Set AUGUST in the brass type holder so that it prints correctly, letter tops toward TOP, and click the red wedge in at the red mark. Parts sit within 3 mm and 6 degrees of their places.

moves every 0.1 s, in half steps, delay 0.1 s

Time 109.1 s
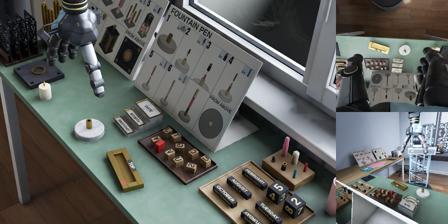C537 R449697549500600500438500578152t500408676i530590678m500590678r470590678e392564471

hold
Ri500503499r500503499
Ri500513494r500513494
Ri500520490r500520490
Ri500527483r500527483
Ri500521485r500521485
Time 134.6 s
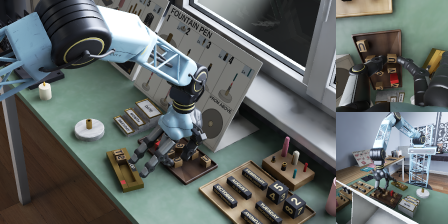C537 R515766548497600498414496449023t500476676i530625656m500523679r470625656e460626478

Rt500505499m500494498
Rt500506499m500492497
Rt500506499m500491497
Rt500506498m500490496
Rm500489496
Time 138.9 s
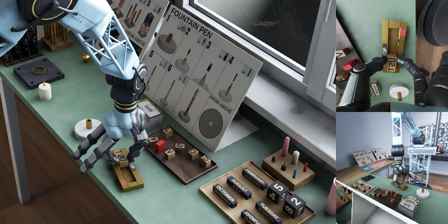C537 R477765545496600498409496459021t500477676i530625656m500522678r470625656e445605481

hold
Rt500500499m500499500
Rt500500499
Rt500501500m500500499
Rt500500501m500500499
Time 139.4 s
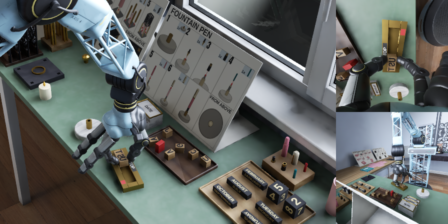C537 R477765545496600498409496459023t500476676i530625656m500523678r470625656e446605481

Rt500499500m500500499
R500498500m500501500
R503486501t500497499m500503500
R505470503t500496500m500504501
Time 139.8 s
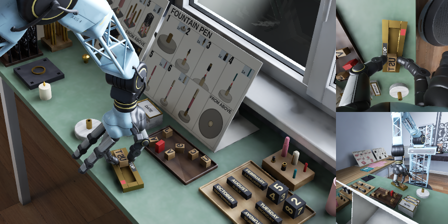C537 R477764545496600498409496459026t500475676i530625656m500524678r470625656e445605481

R516448510t500496500m500503500
R527434517m500501500
R541434522500502500500t500499500
R552442525500508500500e496496499
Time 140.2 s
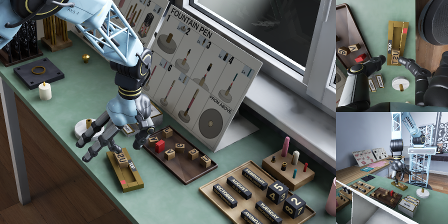C537 R482752548497600499408496460032t500471676i530625656m500527678r470625656e443601478

R577450536500516500500
R599456545500522500500
R618478550500526500500
R619504549500528500500
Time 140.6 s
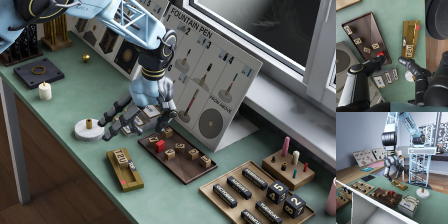C537 R500743556496600499404496473032t500471676i530625656m500527678r470625656e447607481

R600532543500524500500
R578552533499518498500
R549562520501512497500
R527562512
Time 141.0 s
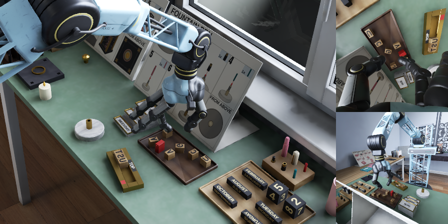C537 R517752563495600499401495486032t500471676i530625656m500527678r470625656e454624488

R512548504501502497500
R505534503
R501516502
hold
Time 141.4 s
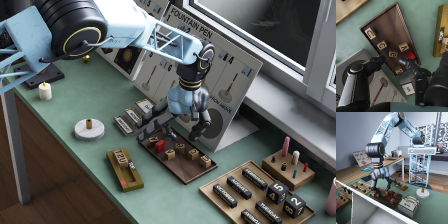C537 R518759564496600500401496487032t500471676i530625656m500527678r470625656e456629490

hold
R497506499
R497514499
R497522499500498500500
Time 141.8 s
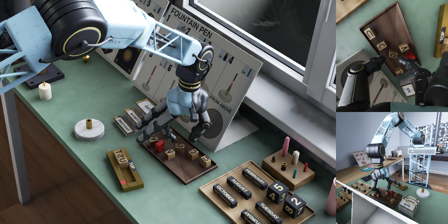C537 R518760564496600500401496487032t500471676i530625656m500527678r470625656e456629490

R500526500
R500528500
R500524500
R498516501
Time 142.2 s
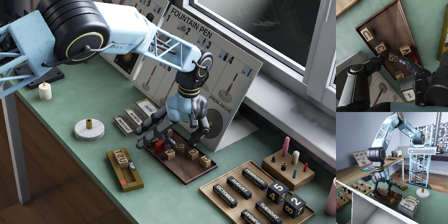C537 R518765564496600500401496486032t500471676i530625656m500527678r470625656e458633491

R500508500
hold
hold
hold
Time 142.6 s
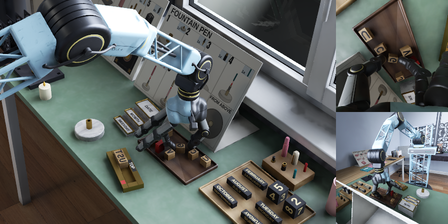C537 R518767564496600500401496486032t500471676i530625656m500527678r470625656e458633491

hold
Rt500506500m500494500
hold
hold
hold
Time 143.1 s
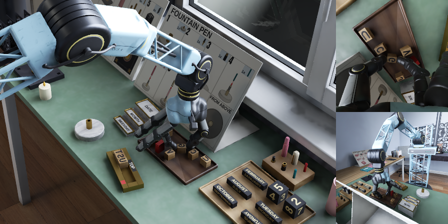C537 R518766564496600500401496486024t500476676i530625656m500523678r470625656e458633491

Rt500504499m500496499
Rt500505499m500494499
Rt500506498m500492498
Rt500507498m500491498
Rt500507497m500490497
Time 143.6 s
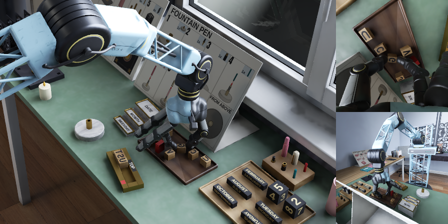C537 R518766564496600500401496486022t500477676i530625656m500522679r470625656e458633491

Rt500507497m500489497
hold
hold
R498486501
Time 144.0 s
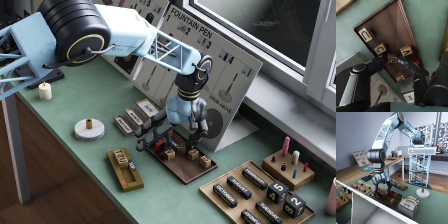C537 R518766564496600500401496486021t500477676i530625656m500522679r470625656e458633491

R496472499
R485450494
R473438488500498500500
R454430482500492500500
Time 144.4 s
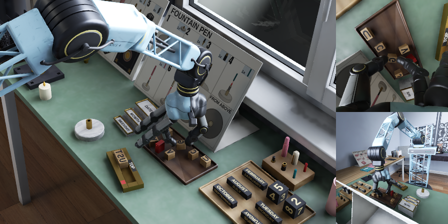C537 R516760563496600500401496486021t500477675i530625656m500522679r470625656e455626489

R434434471500486500500
R412444456498476501500
R396454442498468501500
R393472432499466503500
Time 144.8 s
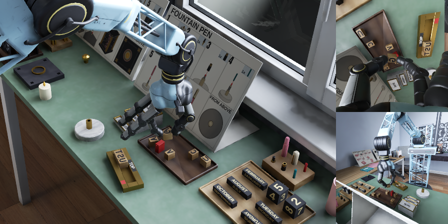C537 R502748556497600499403497474021t500477675i530625656m500522679r470625656e447607480

R401494430499470503500
R420518438499478503500
R440536452499486503500
R462552468
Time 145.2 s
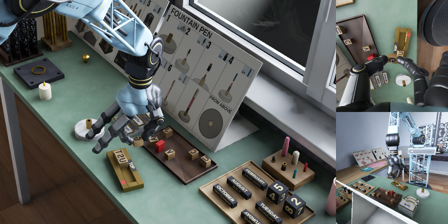C537 R484748543498600499410497457021t500477675i530625656m500522679r470625656e442598473

R477558480
R487548492
R492534496
hold
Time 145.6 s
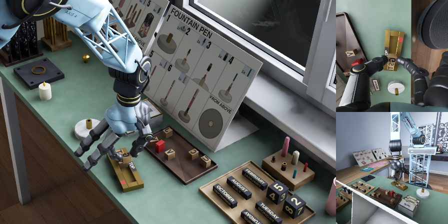C537 R479758540497600498411496455021t500477675i530625656m500522679r470625656e444601475

R501506497
hold
hold
hold
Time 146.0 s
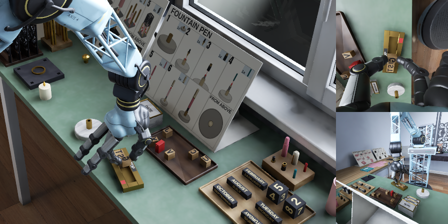C537 R479759539497600498411496455021t500477675i530625656m500522679r470625656e445602475

R497502499500498500500
R497506497500496500500
R497512497500496500500
R499516498
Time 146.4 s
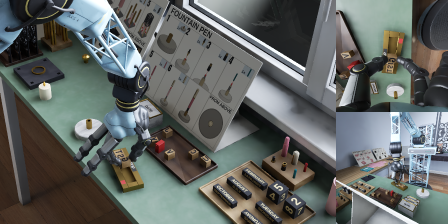C537 R479760539497600498411496454021t500477675i530625656m500522679r470625656e445602475

R500518500500498500500
R500518500
R500514500
R500512500
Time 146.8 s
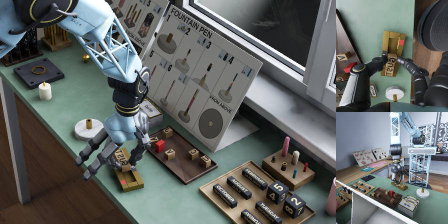C537 R479764539497600498412496453021t500477675i530625656m500522679r470625656e446604476

R499508503
hold
R497502505
R496500508
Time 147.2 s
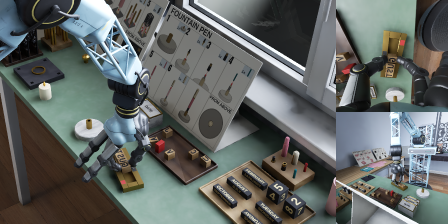C537 R479765539497600498412496453021t500477675i530625656m500522679r470625656e447605477

R496500508
R497500505t500499501m500498498
Rm500496497
Rt500499502m500495497
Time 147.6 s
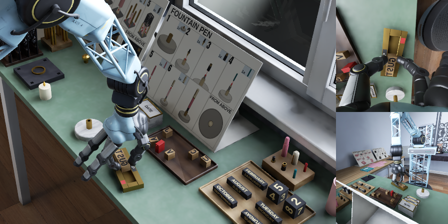C537 R478765541497600498412496453023t500477676i530625656m500522678r470625656e447605478

Rt500500501m500493497
Rt500502501m500492498
Rt500503500m500491499
Rt500501500m500496500
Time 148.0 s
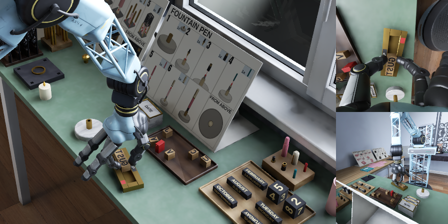C537 R478765541497600498412496453022t500476677i530625656m500521678r470625656e446605478

Rt500500499m500500499
Rt500499500m500501499
Rt500498500m500501499
hold
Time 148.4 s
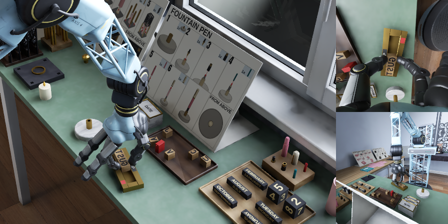C537 R478765541497600498412496453024t500476677i530625656m500524678r470625656e446605478

Rt500497500m500501499
R500496500t500494500m500504500
R500484500t500493500
R504464501500506500500t500494500m500502500e483476493
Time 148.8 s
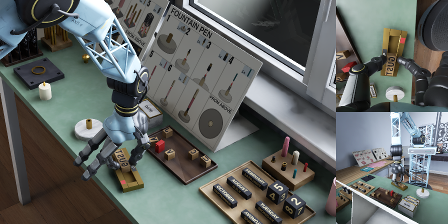C537 R478764541497600498412496453031t500472676i530625656m500526677r470625656e446605477

R508444499500514500500t500498500
R524432503500526500500t500501499m500499500
R543428503500538500500
R570436506500550500500m500500501
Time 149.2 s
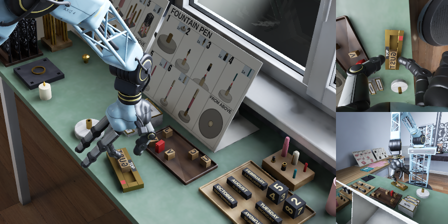C537 R482751541497600499405496468033t500470676i530625656m500526677r470625656e442598475

R590448510500562500500
R604464514500570500500
R606478515500572500500
R605490518500572500500
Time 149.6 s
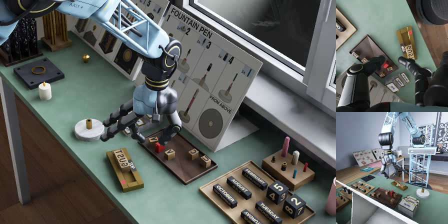C537 R502743543496600500401496514033t500471676i530625656m500527678r470625656e444601477

R607498517500572500500
R609508519499570498500
R609520519501568497500
R599536518501558497500
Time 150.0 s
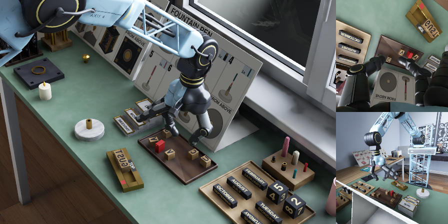C537 R523744547496600502420495560032t500471676i530625656m500527678r470625656e450614483

R578550512499546498500
R551556508499530498500
R529552505501516497500
R515544501501506496500
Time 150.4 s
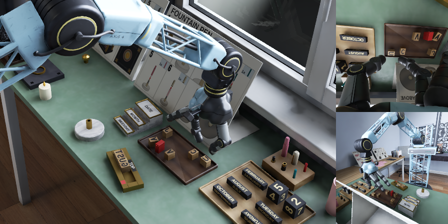C537 R535754549496600503437495578032t500471676i530625656m500527678r470625656e456628488

R504534501
R498522501
hold
hold
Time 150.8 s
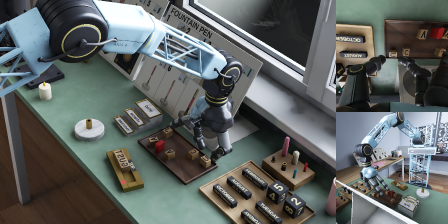C537 R536759549498600503438496578032t500471676i530625656m500527678r470625656e457630489

hold
hold
R500504500
R500510500500498500500
R500516500
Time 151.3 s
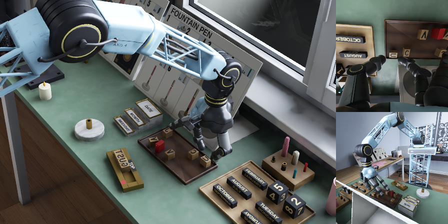C537 R536760549498600503437496578032t500471676i530625656m500527678r470625656e457631489

R502520499500498500500
R502518499
R500516500
R500510500
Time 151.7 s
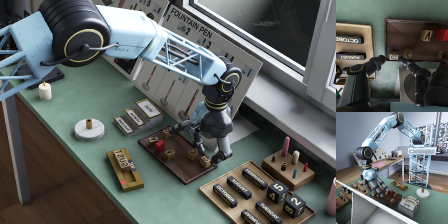C537 R536763549498600503436496577032t500471676i530625656m500527678r470625656e458633490

R500508500
R503508497
R504510494
R506508492
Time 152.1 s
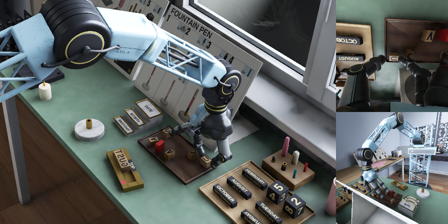C537 R537765549498600503436496577032t500471676i530625656m500527678r470625656e459634490

R506506494
R504504494
hold
hold
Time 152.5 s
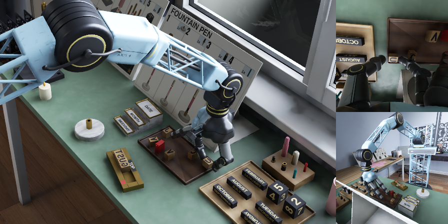C537 R538766548498600503436496577032t500471676i530625656m500527678r470625656e459635489

hold
Rt500506500m500494500
hold
hold
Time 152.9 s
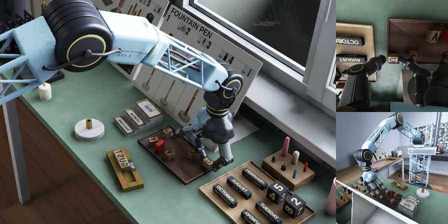C537 R538766548498600503436496577026t500475676i530625656m500523679r470625656e459635489

Rm500495499
Rt500503500m500493498
Rt500505500m500491497
Rt500506500m500489497
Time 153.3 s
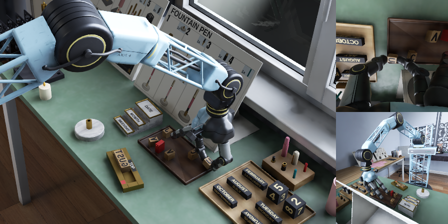C537 R538766548498600503436496577023t500476676i530625656m500522678r470625656e459635489

Rt500507500m500488497
Rt500508499m500487496
Rt500508497m500486495
hold
R500502500
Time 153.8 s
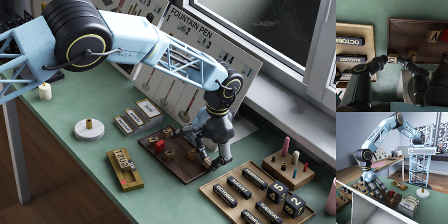C537 R538766548498600503436496577021t500477677i530625656m500522679r470625656e459635489

hold
R500494500
R500482500
R497464499500506500500
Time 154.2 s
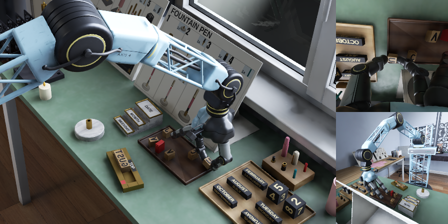C537 R538765548498600503436496577021t500477677i530625656m500522679r470625656e459634489

R494446500500516500500
R478430499500532500500
R461418496500548500500
R441422488500560500500
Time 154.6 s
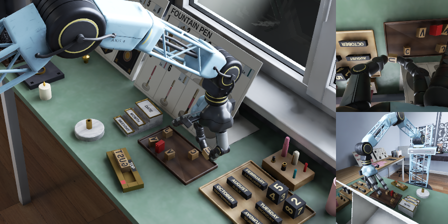C537 R534752547499600504453496588021t500477677i530625656m500522679r470625656e453622489

R427436482501568502500
R417454477501572502500e429410513
R413468478499574503500e426420518
R412478476499574503500e428430519
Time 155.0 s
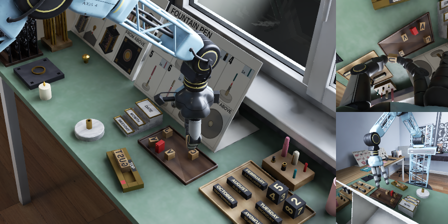C537 R518742543501600505501495600021t500477677i530625656m500522679r470625656e439604490

R416488475499574503500
R415494473498574501500
R410500475498574501500
R408510476500572500500
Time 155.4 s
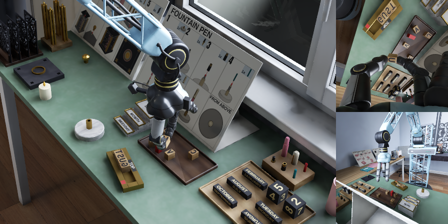C537 R501740538503600504551495586021t500477677i530625656m500522679r470625656e425592494

R410522477501568502500
R418538483499562503500
R434554490499554503500
R454564496498542501500
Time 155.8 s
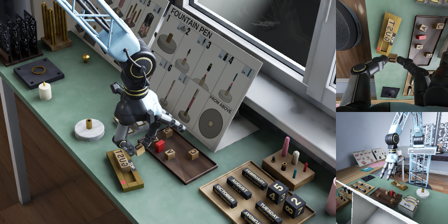C537 R484747535504600503583495555021t500477677i530625656m500522679r470625656e416589500

R476562497498528501500
R490550501498514501500
R496536501500506500500
R498522501
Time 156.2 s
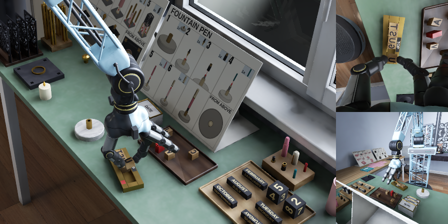C537 R481758535504600501590496543021t500477677i530625656m500522679r470625656e418594506

hold
hold
hold
hold
hold
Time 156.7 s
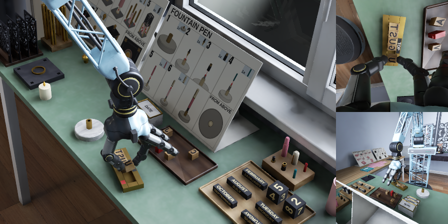C537 R481759535504600502590496543021t500477677i530625656m500522679r470625656e419595506

R498502501
R496506499500498500500
R494512500
R496516499
R498518501
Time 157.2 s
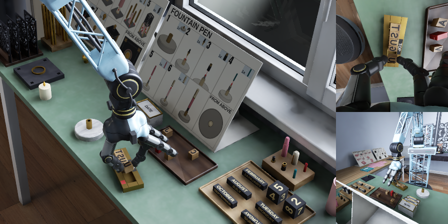C537 R480761535504600502590496544021t500477677i530625656m500522679r470625656e420596506

R500518500
R500514500
R499512498
R498508501
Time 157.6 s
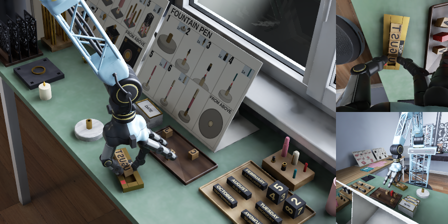C537 R480764535504600502590496544021t500477677i530625656m500521678r470625656e421598507

R497504503
R496504508t500501499m500499500
R497502509t500502498
Rt500504498
